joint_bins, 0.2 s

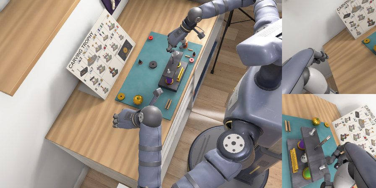R joints 44 74 -56 117 79 -49 -9, 465 -272 970, 1 -1 -100, 69 72 0, 16, tips 17 24 106, 17 67 108, 7 44 74, -10 40 66, -21 39 59. L joints 73 63 -49 133 68 -98 60, 447 239 1162, 0 0 -100, -100 0 0, 96, tips 15 12 123, 21 -106 124, 4 -106 125, -13 -107 122, -28 -104 102. Torso joints 763. Base. Camera 151 502 2114, 30 -36 -88, -90 -41 -13

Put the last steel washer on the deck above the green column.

122 132 130 143 82 125 204 31 128 130 128 128 127 128 128 128 127 128 128 127 128 128 127 128 128 128 128 128 128 128 255 128 128 128 128 128 128 128 128 128 128 128 128 128 128 128 128 128 128 128
